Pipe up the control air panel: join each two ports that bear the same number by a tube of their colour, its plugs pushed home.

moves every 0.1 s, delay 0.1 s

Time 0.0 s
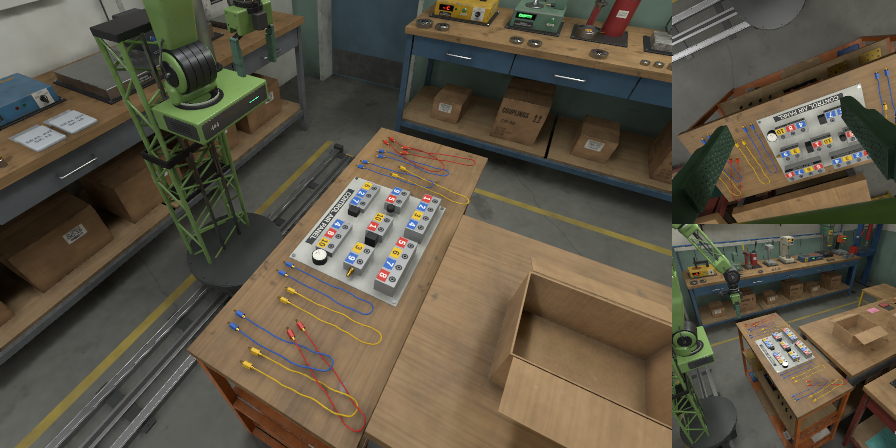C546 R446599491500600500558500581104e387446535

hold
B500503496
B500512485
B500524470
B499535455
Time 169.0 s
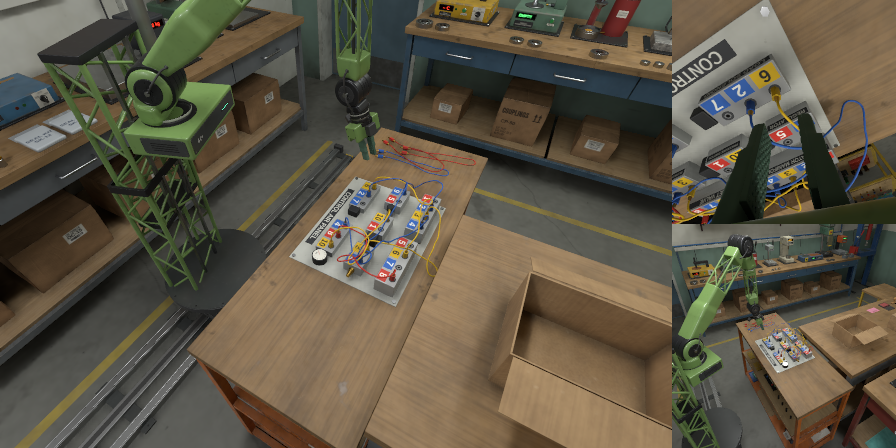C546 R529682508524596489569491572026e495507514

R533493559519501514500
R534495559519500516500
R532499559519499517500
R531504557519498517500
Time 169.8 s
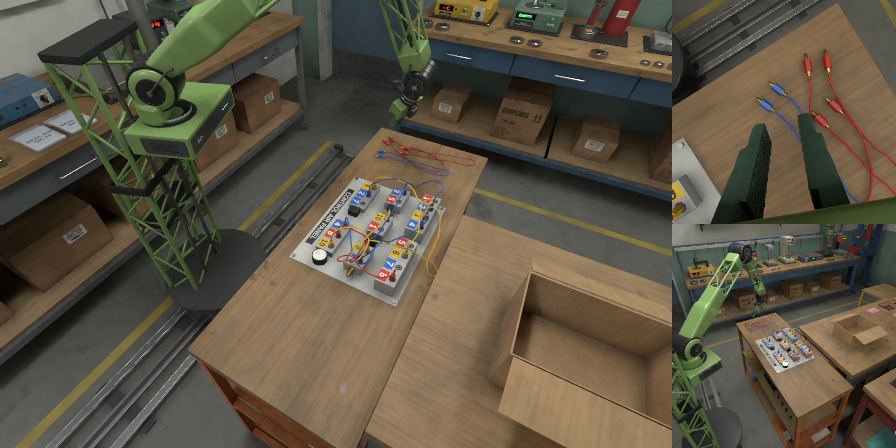C546 R553682557477589538573490567026e508526527

R516529535514496518500
R513532528513496517500
R510534523513497516500
R508534518511497514500
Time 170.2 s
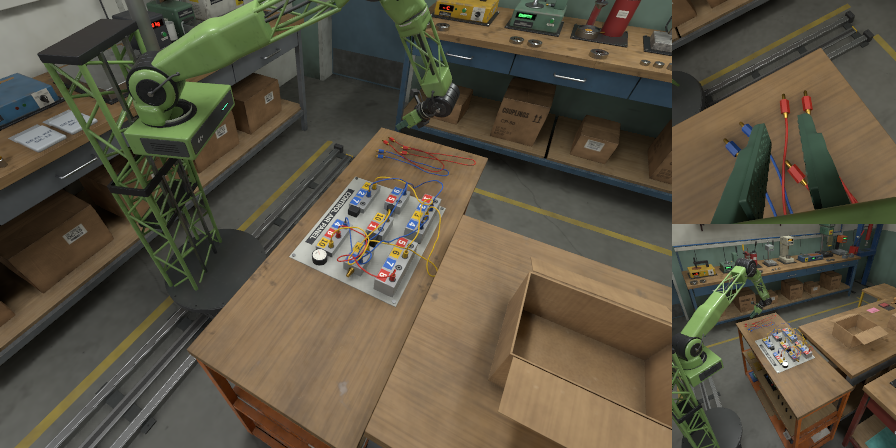C546 R560693572452571552571497570026e523555532

R507533514508498510500
R505528511505499506500
R502515505
R501504502501500501500
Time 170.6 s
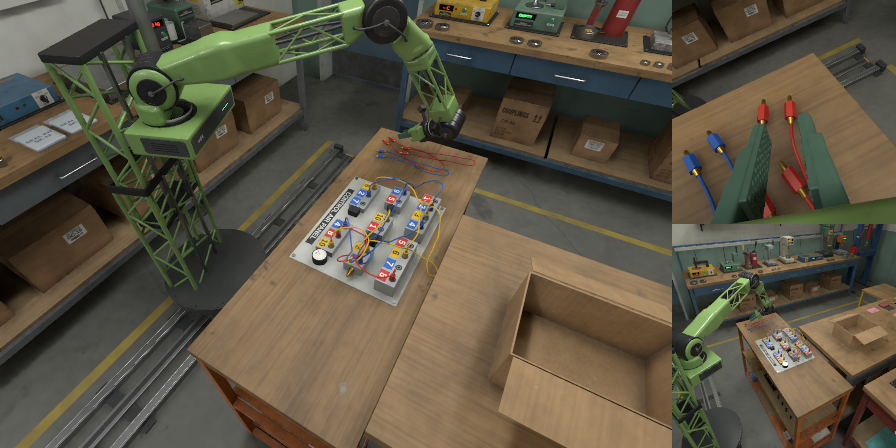C546 R563707578440555557569500572026e530581534

hold
R500501500
hold
hold
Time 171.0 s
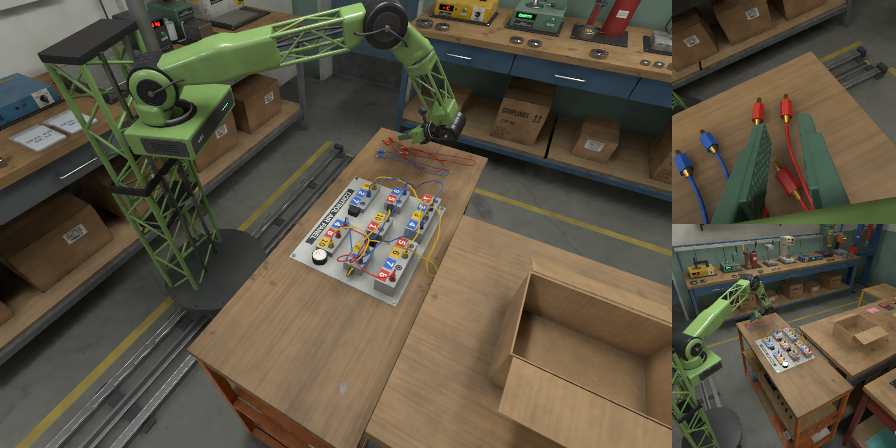C546 R563708579439554558569500573026e531583534

R493502507500503500500
R485504517499507499500
R482509520499508499500
R485515517499507499500
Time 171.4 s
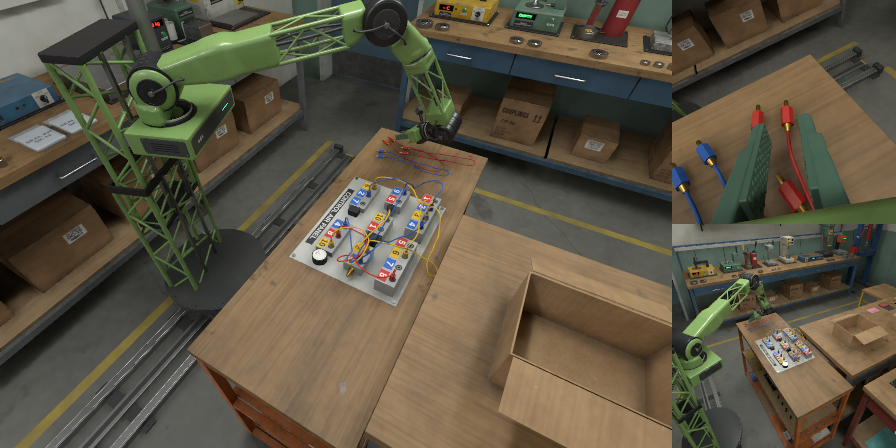C546 R560709582442555561572500569026e530580535

R490519511500505500500
R495516506
R498510501
R500504500
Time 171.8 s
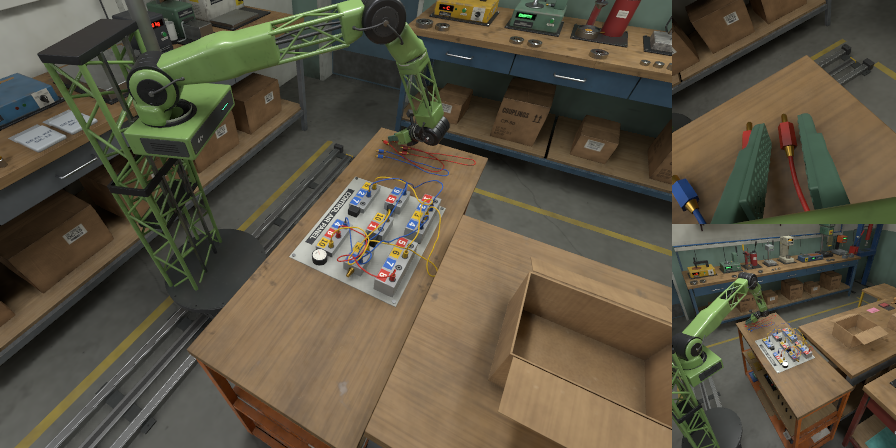C546 R555716587447555564577500564026e530581538

hold
R500500500500500500474
hold
hold
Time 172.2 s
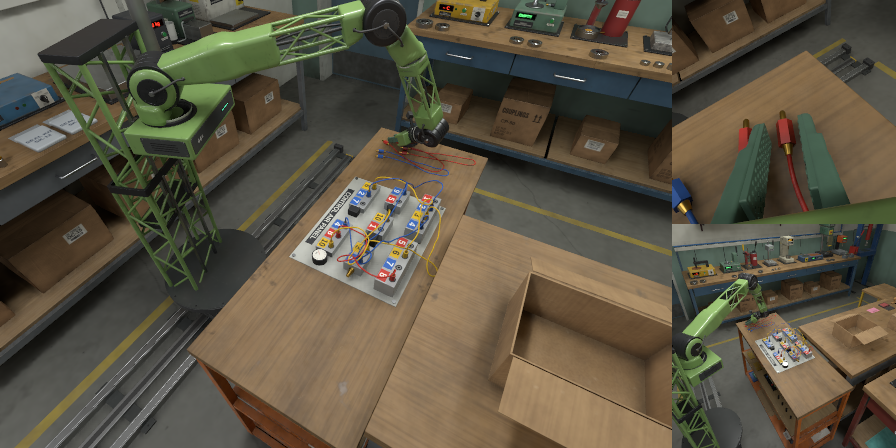C546 R555717587447555564577500564025e530582538

hold
hold
hold
hold
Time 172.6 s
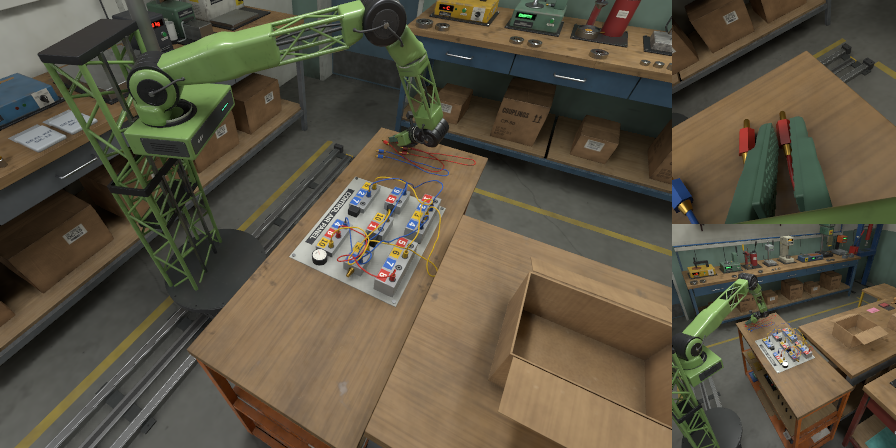C546 R555717587447555564577500564013e530582538

hold
R500484499499500499500
R500467497498500497500
R501458493495501491500
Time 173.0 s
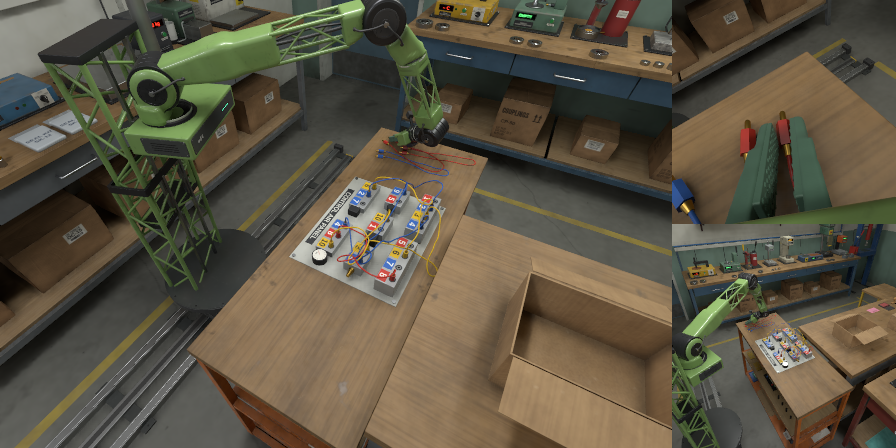C546 R555715587447556564577500563013e529580538

R502460490492501486500
R502460485490501482500
R502460479489501481500
R502467467488502482500
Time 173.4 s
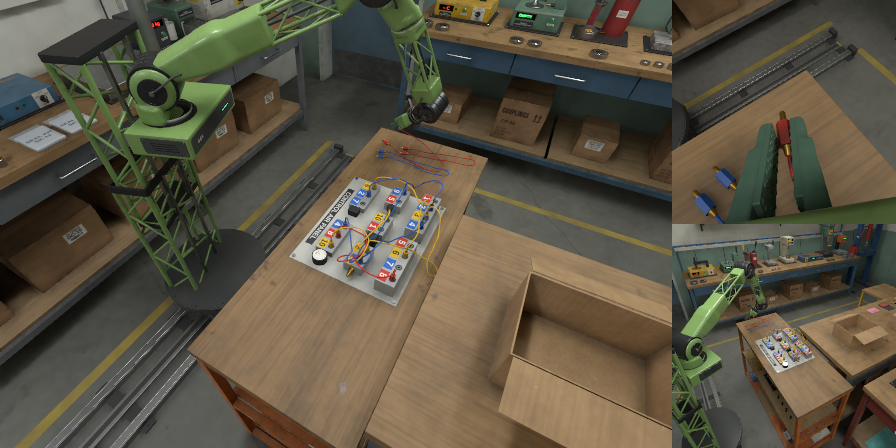C546 R556697583461571559578491563013e521553537

R500476457487502483500
R499484451487503484500
R498489449487503485500
R498494447486502486500
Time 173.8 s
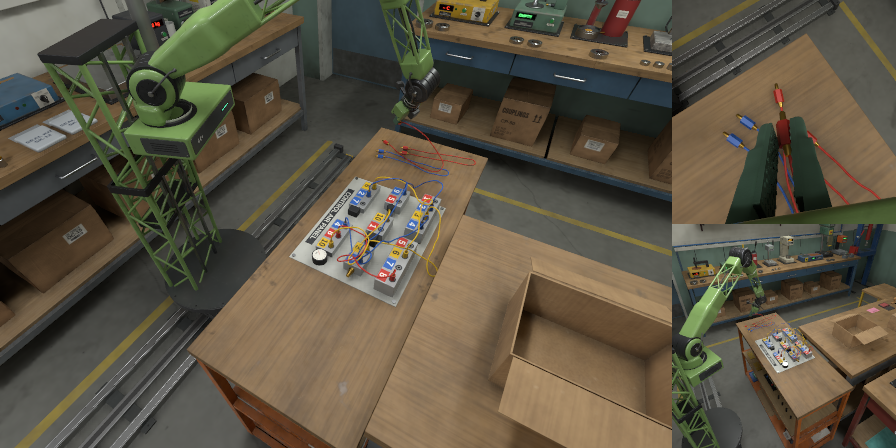C546 R556685566484587546576481562013e510529530

R498497446485502487500
R497498446485502488500
R497499445484502488500
R497500445484501488500
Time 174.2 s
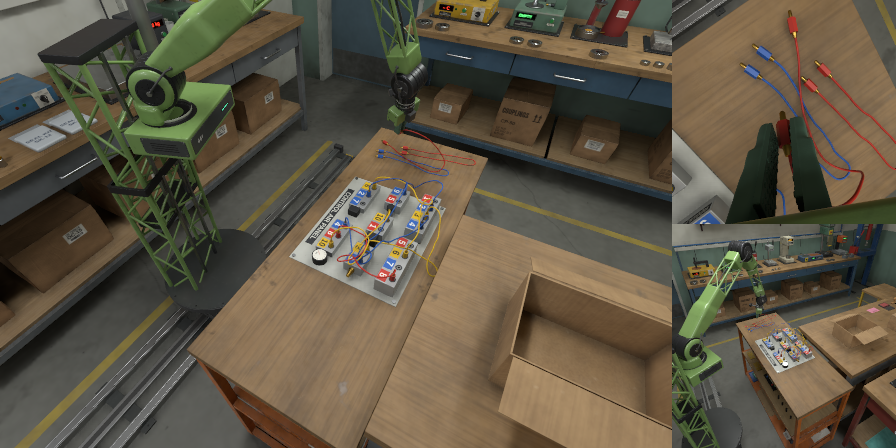C546 R555683542504596528574479564013e503518522

R498501445484500489500
R497503445484500490500
R497504445483500490500
R495506445483500490500
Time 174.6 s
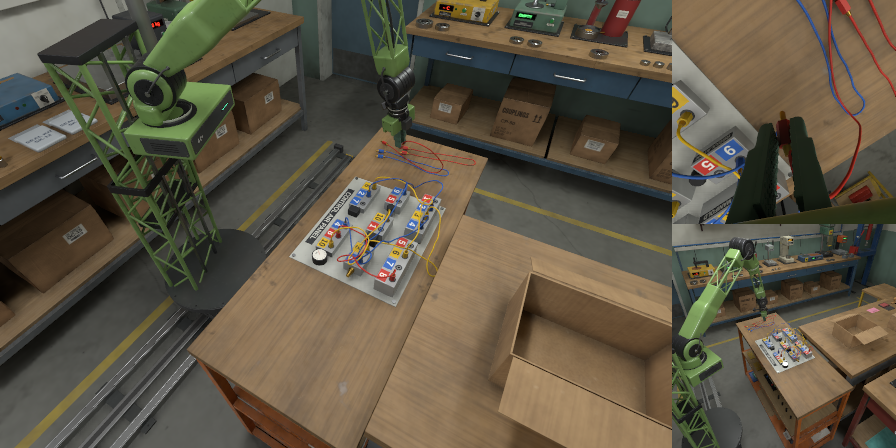C546 R555683518521598505571481568013e500513515

R494509445483500492500
R495513446482499493500
R495517448482499494500
R496524454483498495500
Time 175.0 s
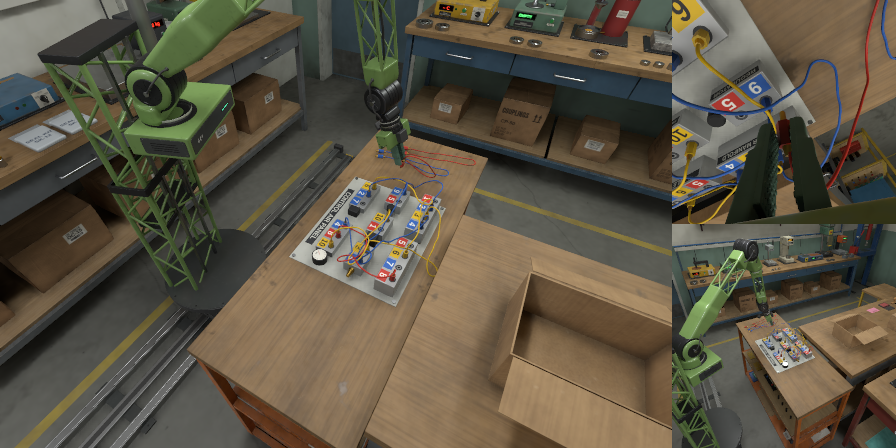C546 R553686495534592482568489572013e501516508

R497531461485498496500
R498534474490499498500
R499532487
R500521495
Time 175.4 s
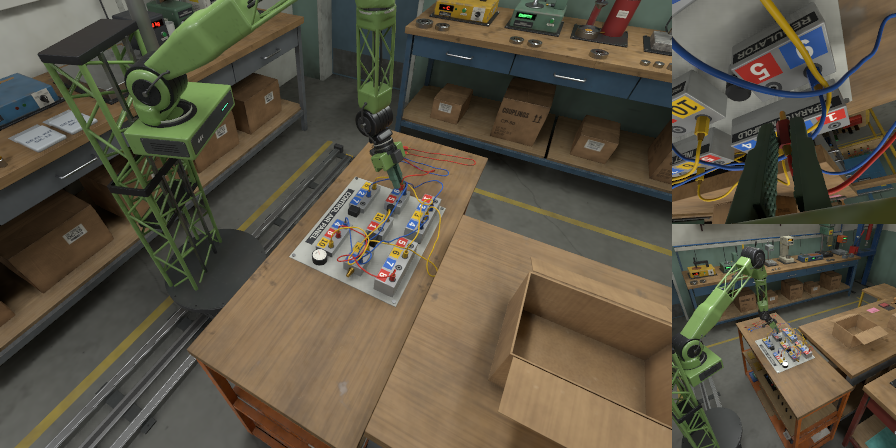C546 R552697478540585465566500575013e510529502

hold
hold
hold
hold
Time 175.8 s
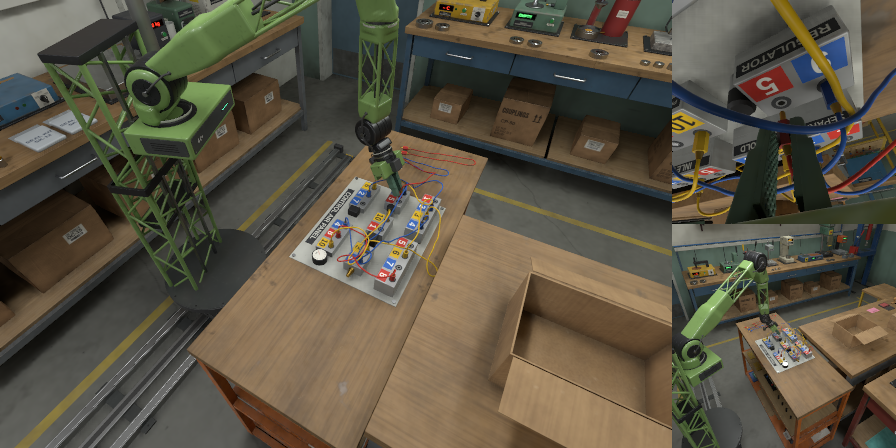C546 R552702477540584464566501575013e513534501

hold
R500503501
R500507501
R500509500
R500509500
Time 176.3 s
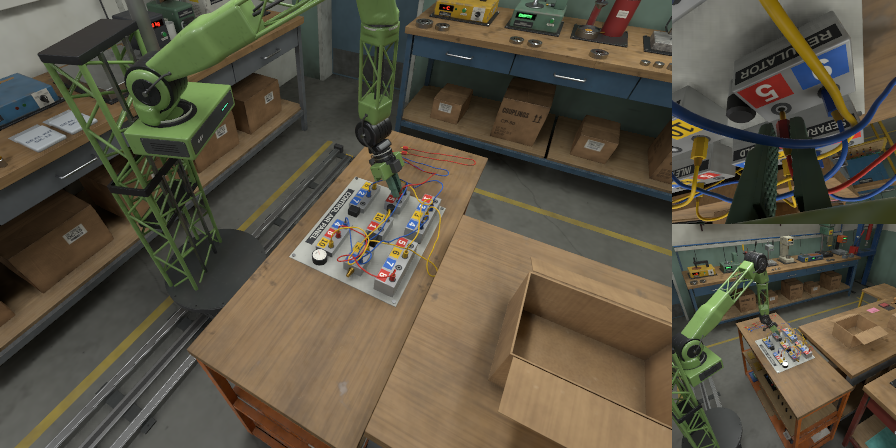C546 R552704477540584464566501575013e514535501

R500510500500499500500
R500513500
R500515500
R500516500
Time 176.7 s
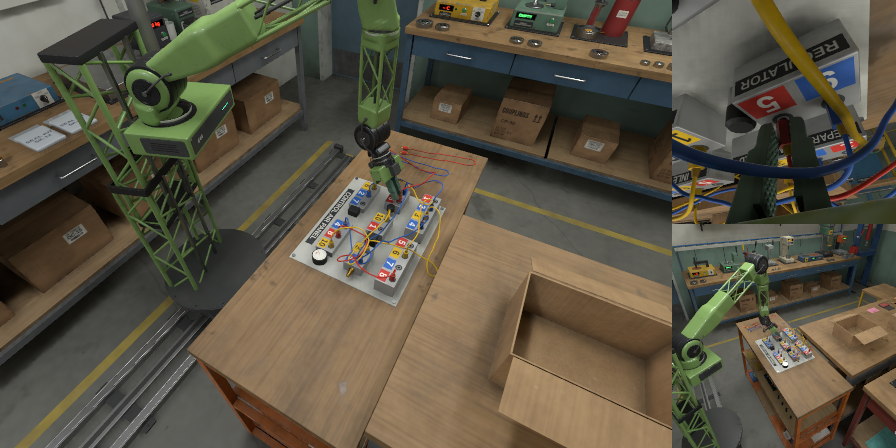C546 R552707477541584464565501576013e515539501

R500514500
R500512500
R500506499
R500499499
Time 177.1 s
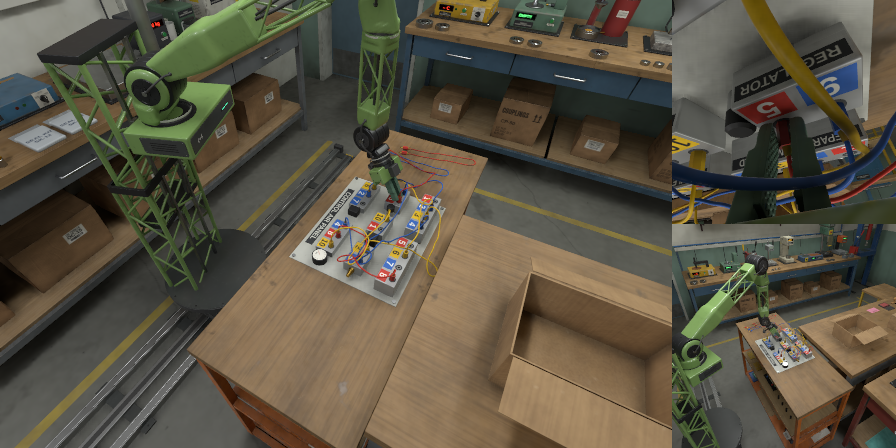C546 R552708477542583463565501576013e516540501

R500498499501500502500
hold
R500498500
hold
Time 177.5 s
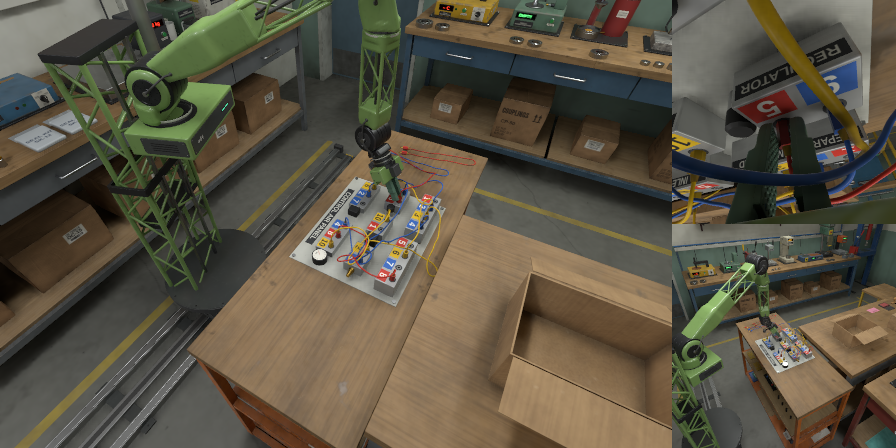C546 R552708477540584464565501576013e515539500

hold
R500500500500500500500
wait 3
R500500500500500500513
hold
hold
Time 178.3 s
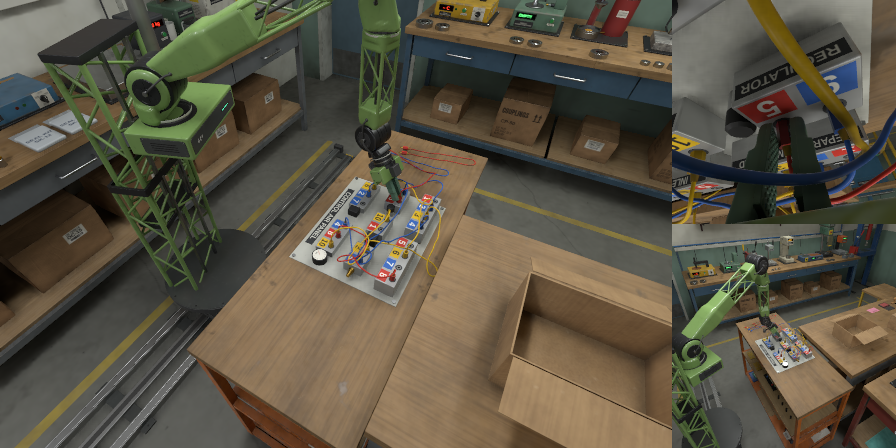C546 R552708477540585465565501576015e516539500

hold
R498495502
R494484506
R491472512503502501500
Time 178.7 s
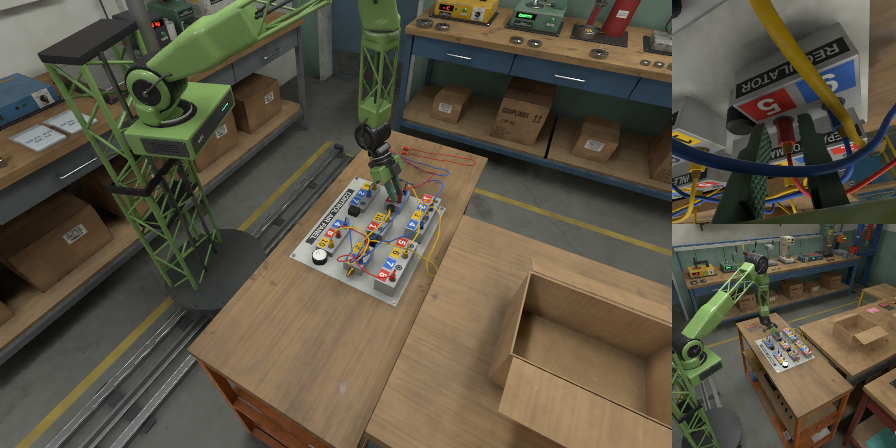C546 R552706478540585465565501576026e515538501

R490463519510504503500
R492459526517505505500
R497457534520505506500
R504461542521505508500
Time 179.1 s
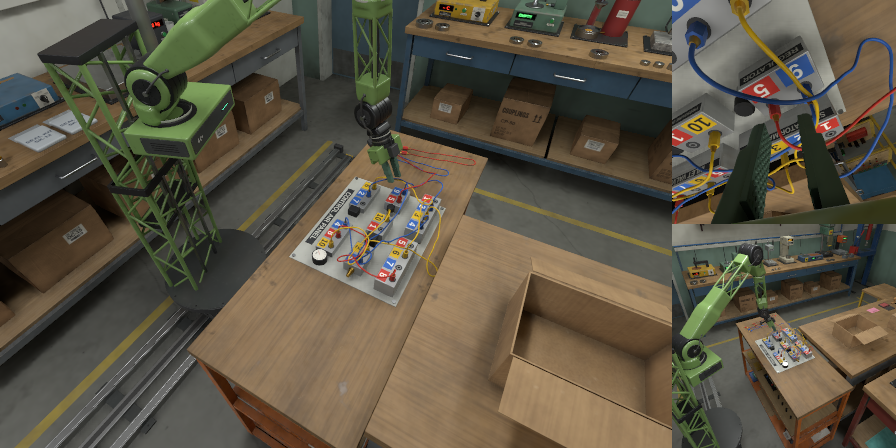C546 R548690487534591477570492571026e505522503

R507473549520503509500
R510483554520501509500
R511491559520499511500
R511493562520499513500
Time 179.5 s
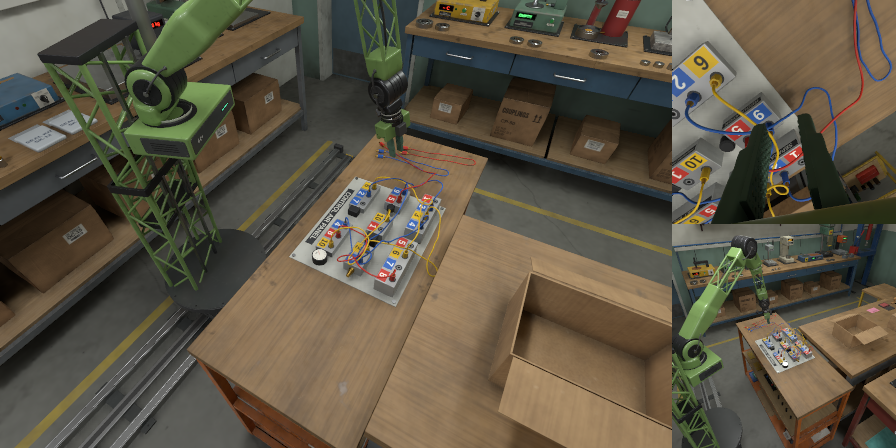C546 R550679509521598504574482564026e496509507

R510497562520498514500
R510501562520498515500
R509506559519498516500
R508511557518497516500
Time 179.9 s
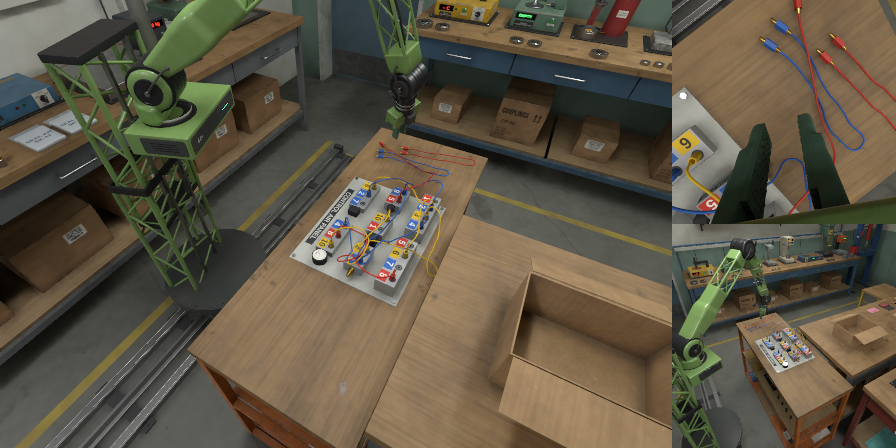C546 R554678535499595531577481561026e500514514

R506517552517497517500
R506523548517497518500
R504530542516496519500
R503534536515496519500
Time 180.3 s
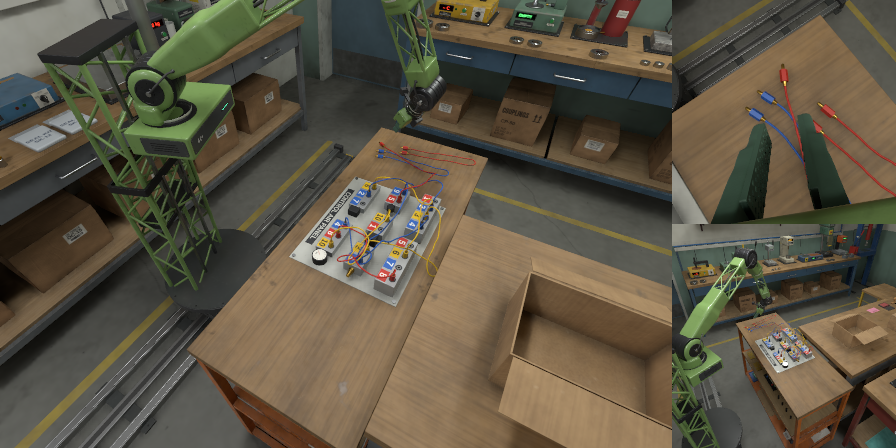C546 R556686557473582551578487561026e512532521

R502535529513497519500
R501535524512498518500
R501534519510498514500
R501532513506499508500
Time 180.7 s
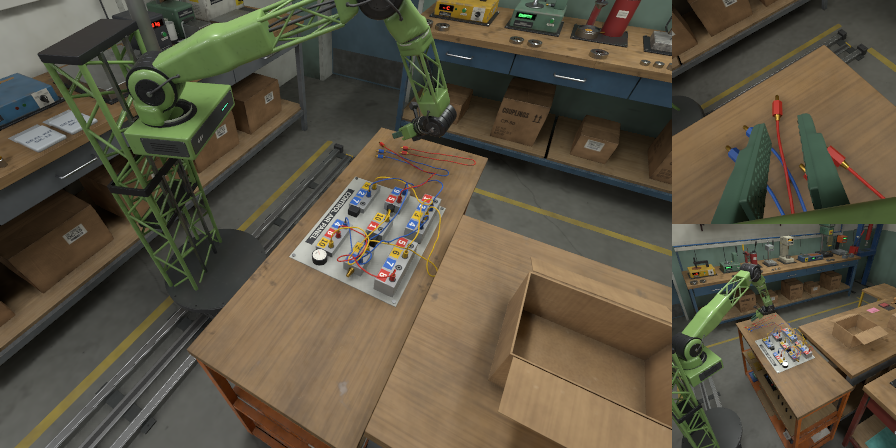C546 R556701569451561562578498563026e525561525

R500520507503500504500
R500507503
hold
hold
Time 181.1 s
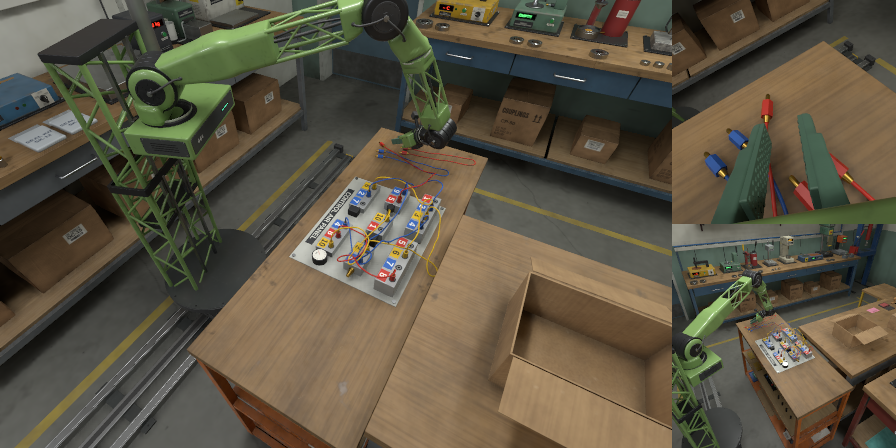C546 R556708571447556564577500564026e529574526

R491501505500502500500
R482502510500505500500
R477505513500507499500
R478508512500507499500
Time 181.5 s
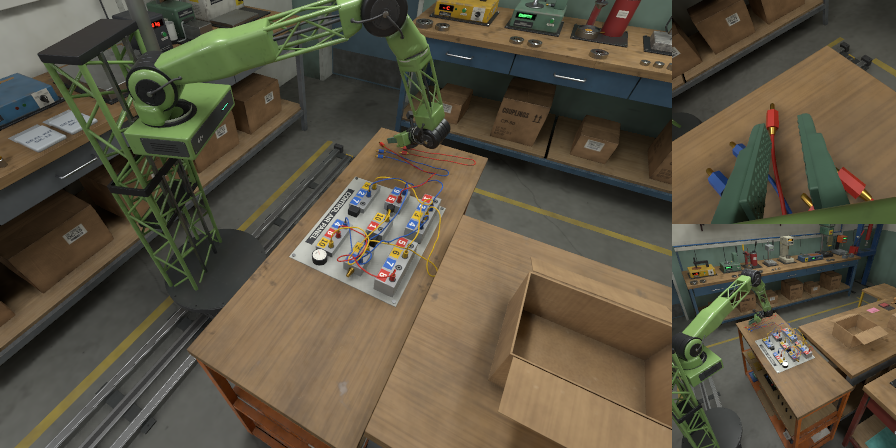C546 R551709574450556567580500560026e529572527

R483512510500506500500
R488514508500504500500
R493515504500502500500
R496512502500501500500
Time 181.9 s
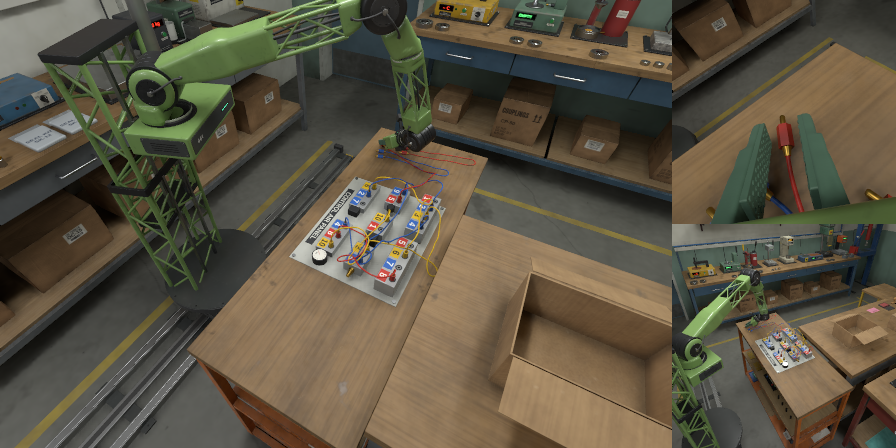C546 R544714578456556570585500553026e528571529

R499507501
R500503500
hold
R500500500500500500474
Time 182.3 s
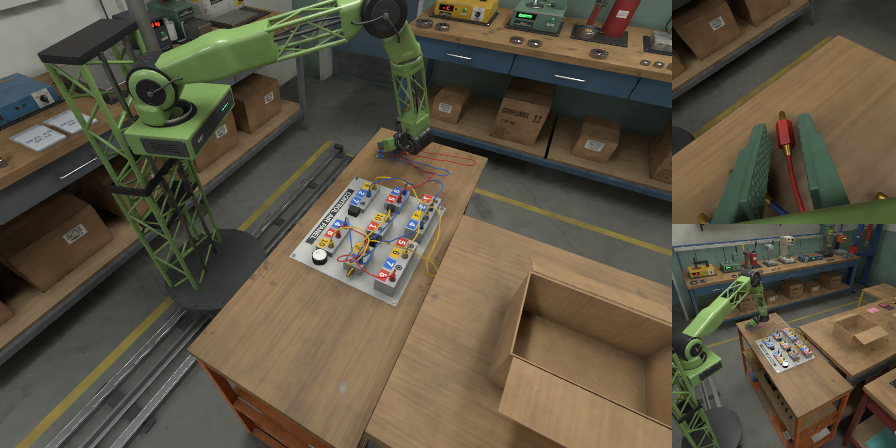C546 R544717578456556571585500553026e529574530

hold
hold
hold
hold
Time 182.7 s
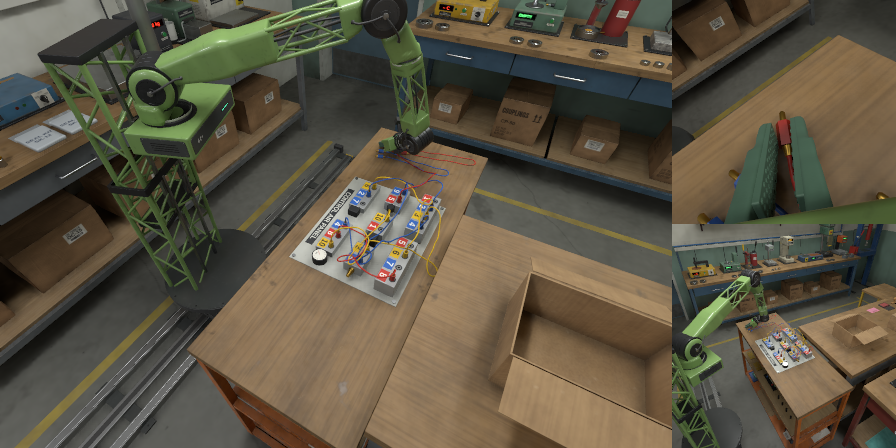C546 R544717578456556571585500553014e529574530

hold
hold
hold
R500484498
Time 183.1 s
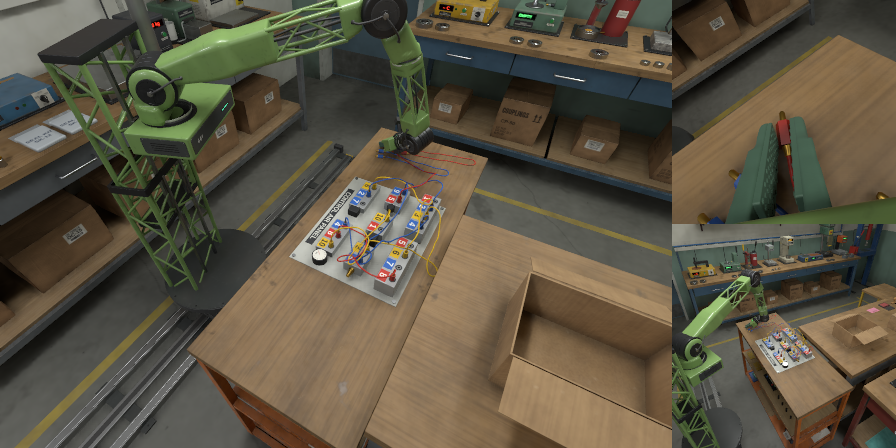C546 R544717578456556571585500553013e529574530

R500468496499500499500
R501458490495498493500
R502457485491497487500
R502456476489497484500
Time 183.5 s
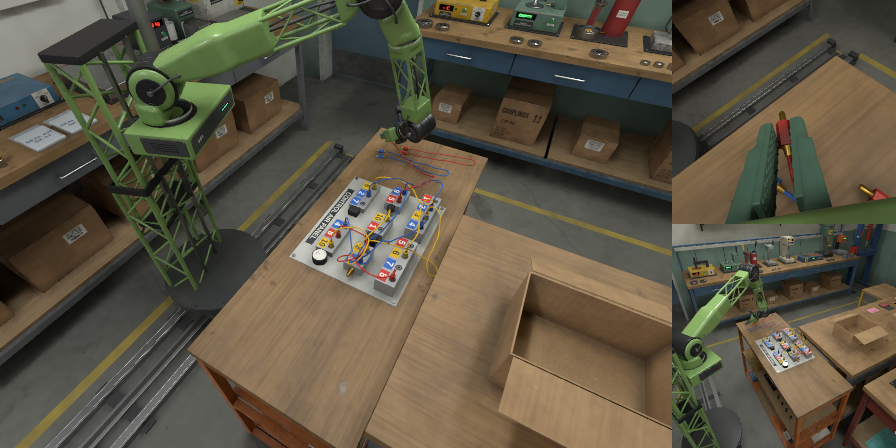C546 R544703575460562567584496554013e525561529

R502459468489497484500
R504469457488499485500
R504479448488500487500
R503487443488500488500
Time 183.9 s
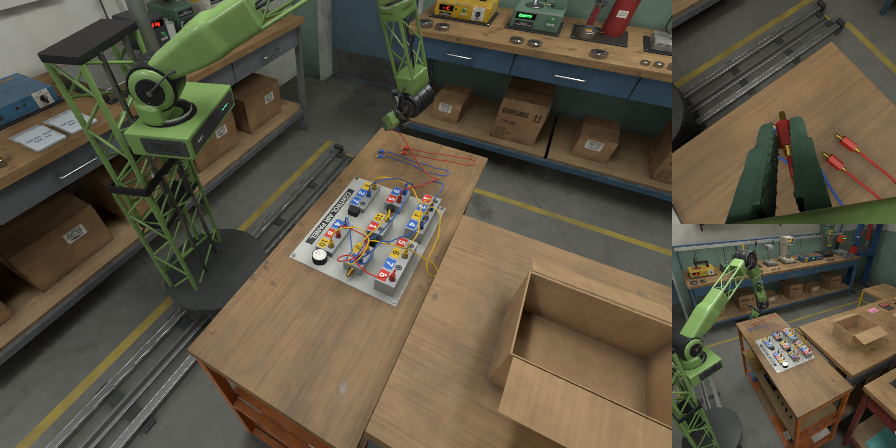C546 R546688560475580555581485557013e514535524

R504492441487501488500
R504495441487501488500
R503496440487500488500
R503498439486500489500
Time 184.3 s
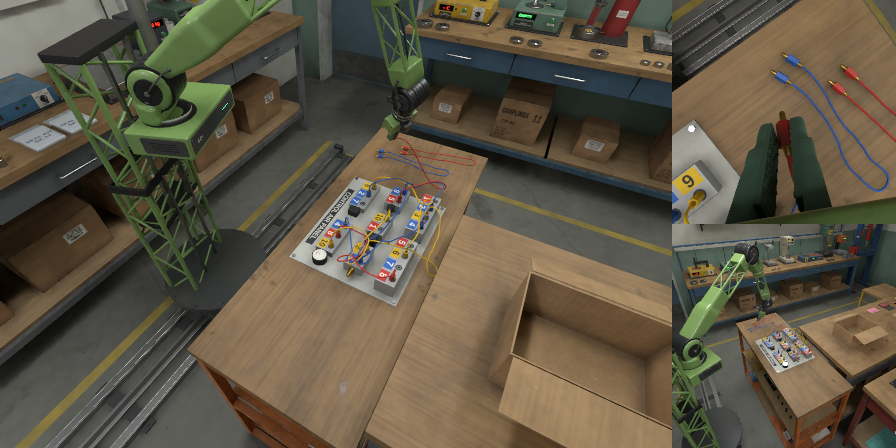C546 R548684534492591540578481560013e506522512

R503498439486500490500
R504499439486500490500
R504501439486499490500
R503501439486499490500
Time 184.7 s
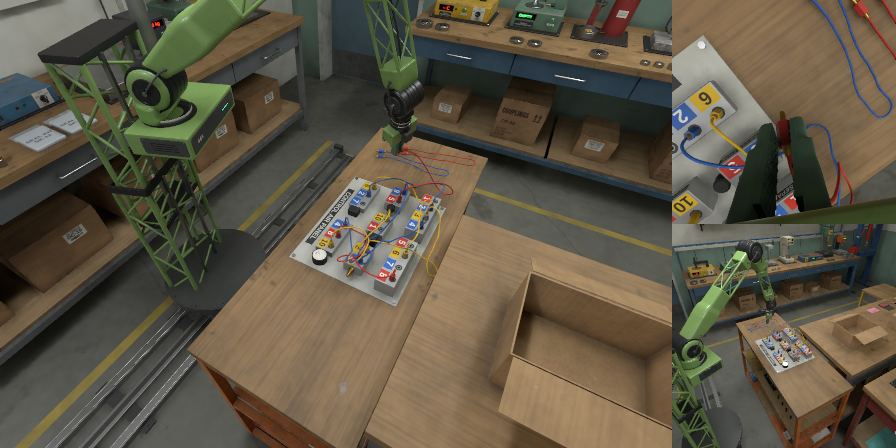C546 R550683508507597521575481564013e501515501

R503501439486500491500
R503502439486499492500
R503502438486499492500
R502503438486499492500
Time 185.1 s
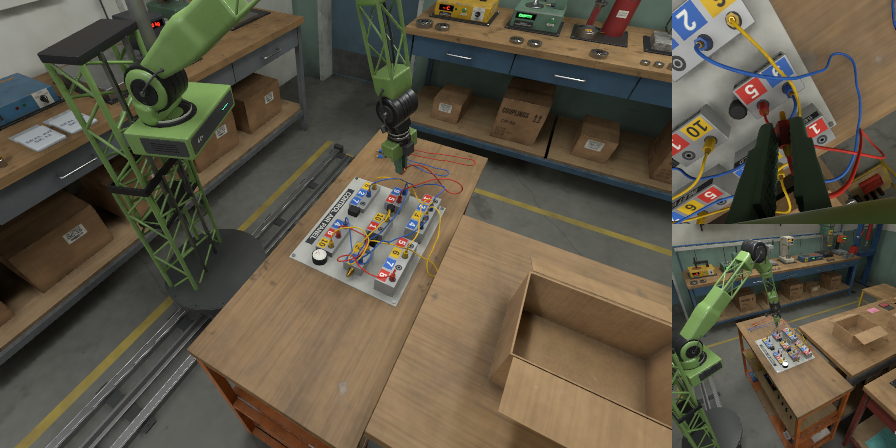C546 R552683481520598502571484569013e498513490

R502504439486499492500
R502507440486499492500
R502508439486499493500
R502510440486499493500
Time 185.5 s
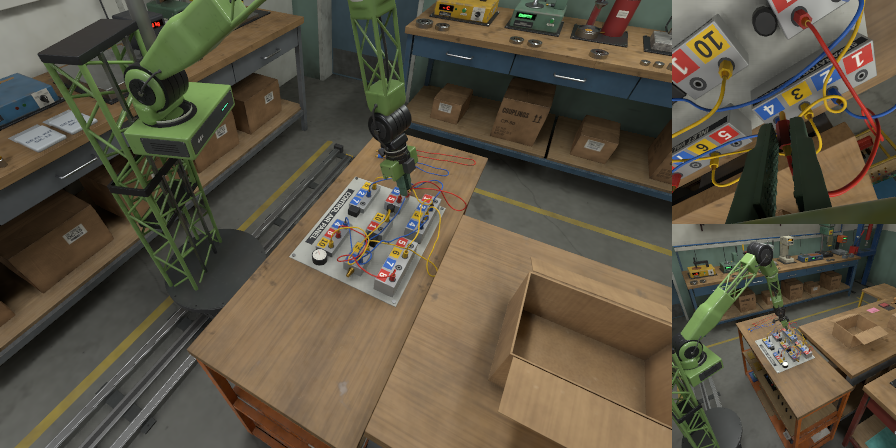C546 R553684455532593484568489573013e496515478

R502513442486499494500
R502519447487499495500
R502524454489498496500
R501527469493499498500
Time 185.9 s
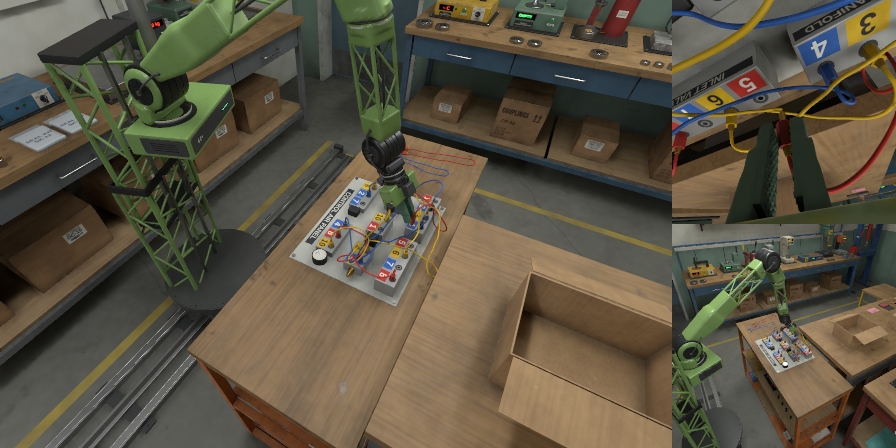C546 R555690431540586467566498575013e498524465

R500527483
R500518494
hold
hold
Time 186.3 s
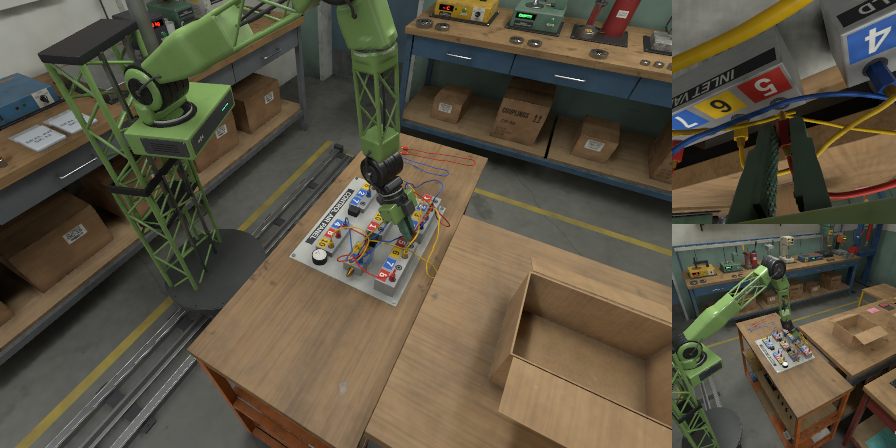C546 R555699424541584464566500576013e502534458

hold
hold
hold
hold
R500503500500500499500
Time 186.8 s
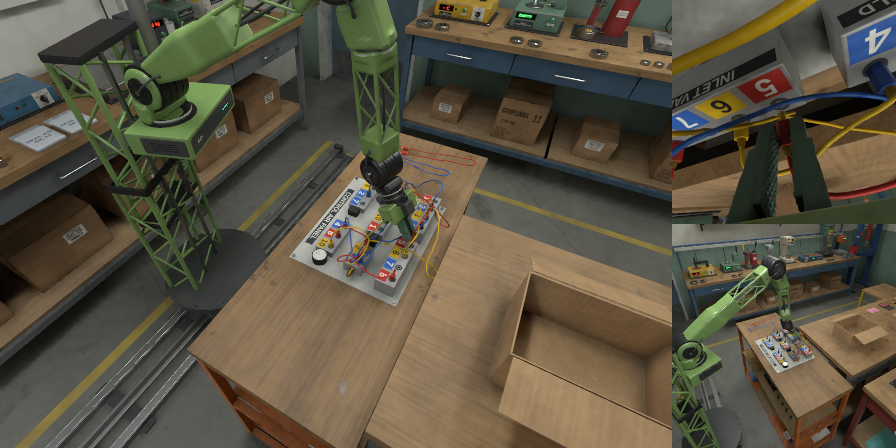C546 R555699425541584464566500576013e502534458

R500506500
R500508500
R500509500
R500510500
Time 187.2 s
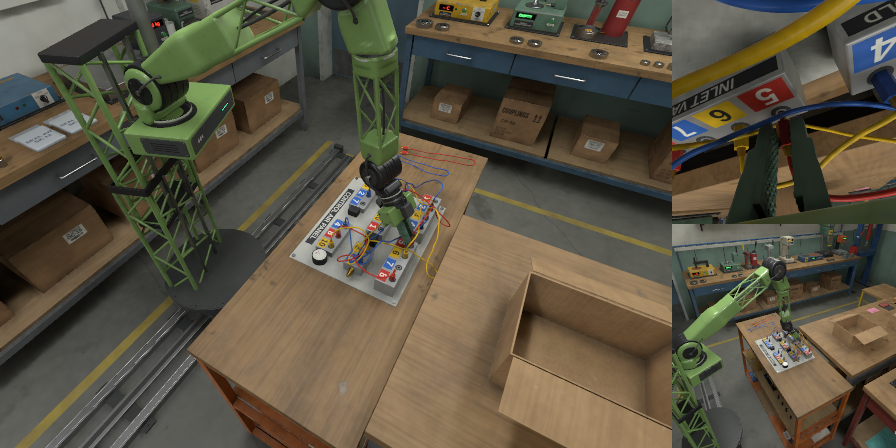C546 R555702425542583464566500576013e503536457

R501513500
R501515500
R501517500
hold
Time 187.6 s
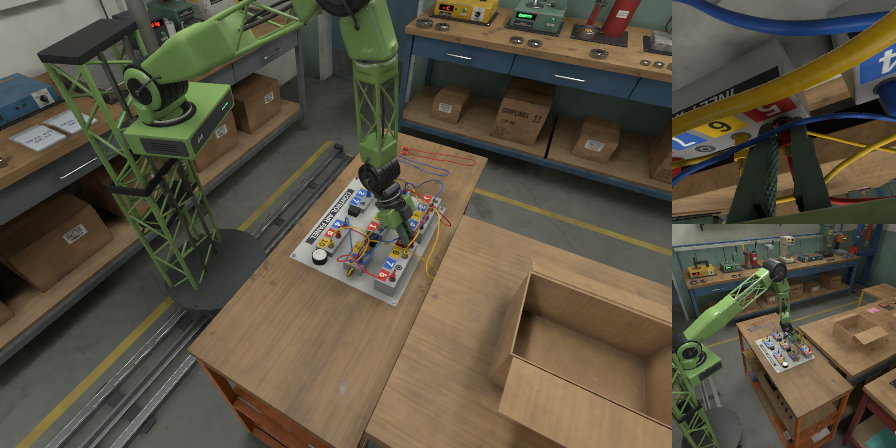C546 R555704425543583463566500575013e505539457

hold
R501506500
R501499500
R501498500
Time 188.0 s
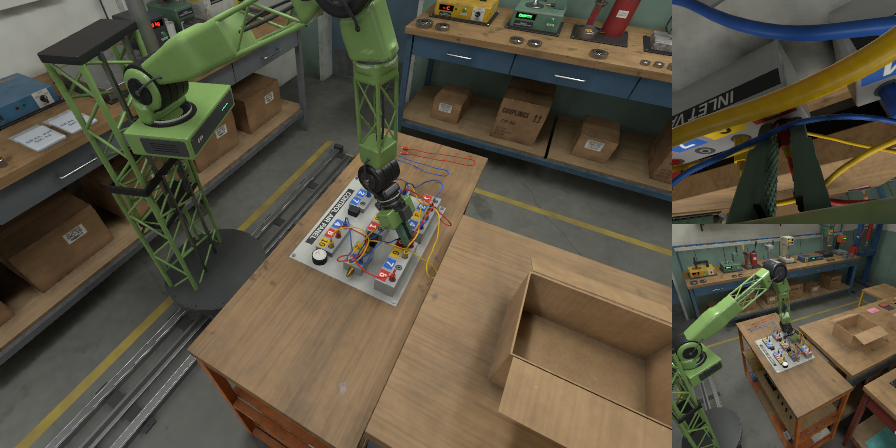C546 R555704425543583463566500575013e505539457

hold
hold
R500500500500500500500
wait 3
R500500500500500500513
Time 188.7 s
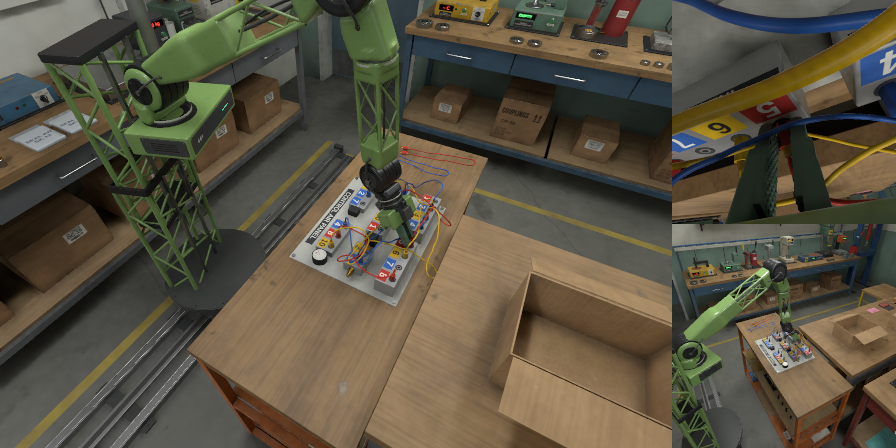C546 R555704425541584464566500575013e505539457

hold
hold
hold
R499496503
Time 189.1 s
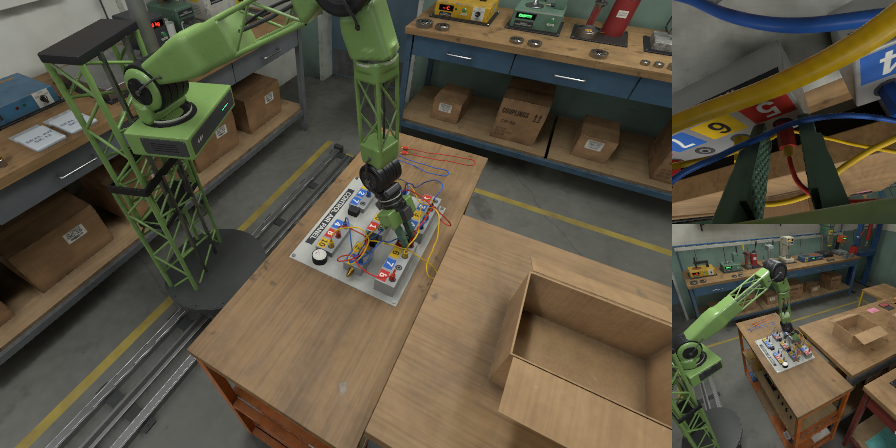C546 R555704425541584464566500575026e505539457

R495484508501500500500
R491471516504500501500
R491462525509499504500
R496461534513499507500
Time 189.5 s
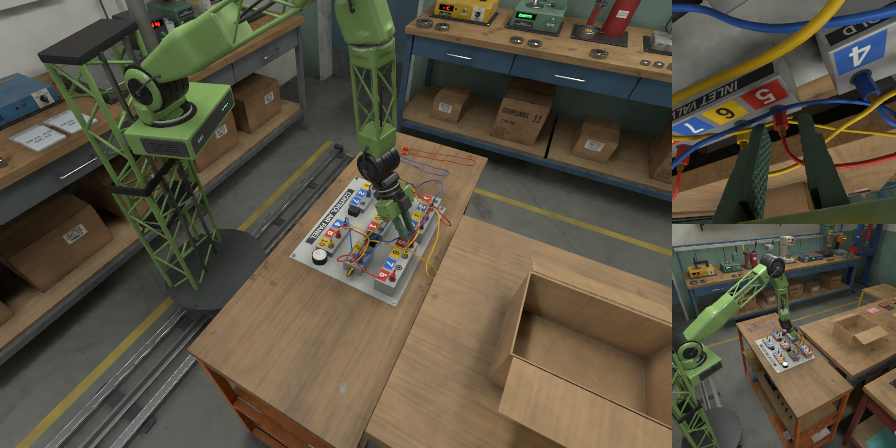C546 R552696430540586468566497575026e502532460

R504464544515498508500
R511471553516496509500
R515481559516494511500
R516489562516494513500
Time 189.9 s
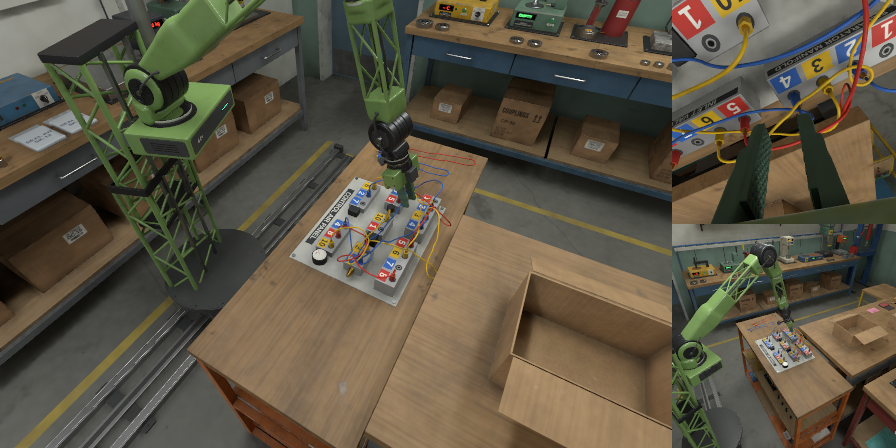C546 R554681450530595489563489577026e494515469

R517493565516493514500
R516495565515493514500
R515497564514493515500
R515498564513492516500
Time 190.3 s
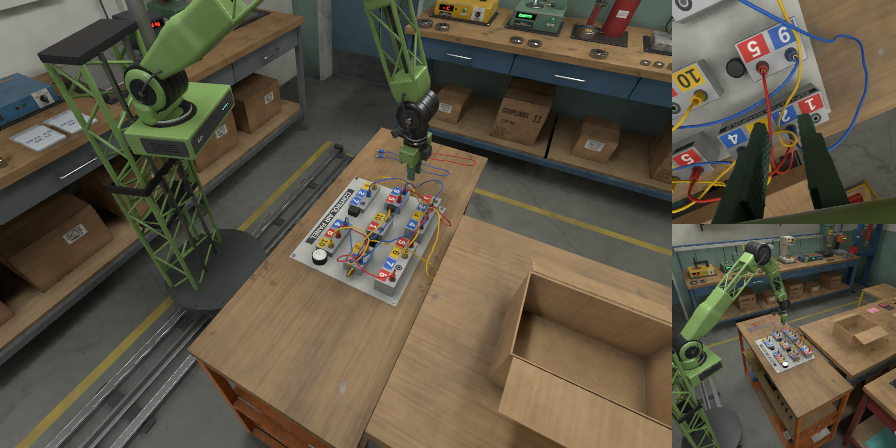C546 R560678477510599511558485580026e497515482

R515499564512492516500
R515500563512492517500
R514503562511491517500
R514506561510491518500
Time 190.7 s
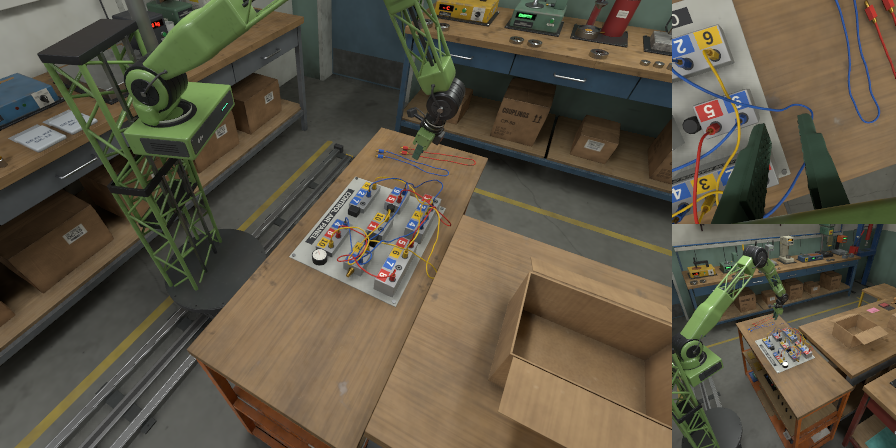C546 R566678504483595527552486584026e506524494

R513508561508491518500
R513513558507490519500
R512518556506490519500
R512523552505491519500
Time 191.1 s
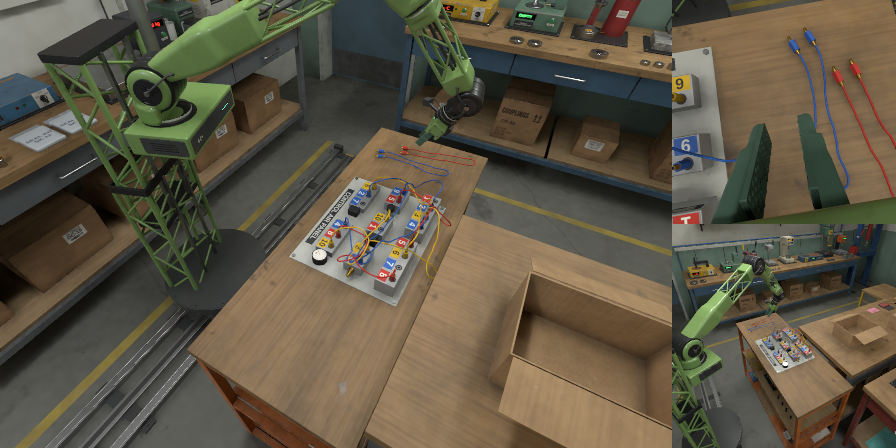C546 R571682530454583531543490590026e518543509

R510526545504491517500
R508528538503492516500
R507529532502493515500
R506531527501493514500
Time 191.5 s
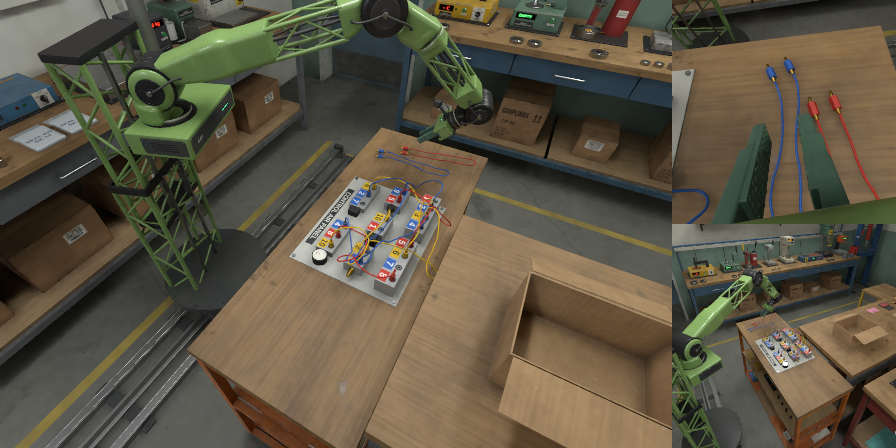C546 R574692548431567527533496594026e529572524

R505532524501494512500
R504532520501496508500
R504528515501498505500
R502515507
